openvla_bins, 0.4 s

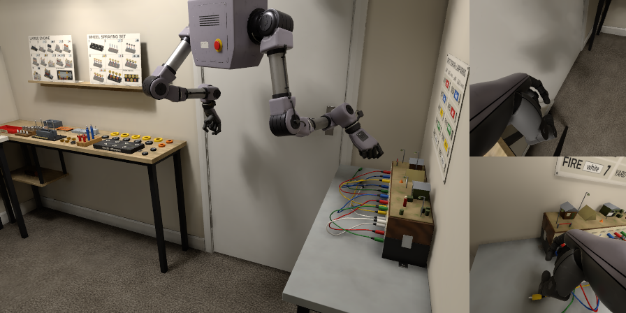R 572 1 1409, 33 75 57, 49 38 -78, 10, tips 16 29 109, 22 64 110, 5 44 74, -11 40 66, -27 38 60. L -134 -120 1762, -36 93 4, -68 -24 -69, 11, tips 15 -28 108, 22 -64 110, 5 -44 74, -11 -40 66, -27 -38 59. Base. Camera 646, -3 -93 -35

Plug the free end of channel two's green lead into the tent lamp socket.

128 128 128 128 128 128 26 128 128 128 128 128 128 128 128 128 128 128 128 128 128 128 128 128 128 128 128 128 28 128 128 128 128 128 128 128 128 128 128 128 128 128 128 128 128 128 143
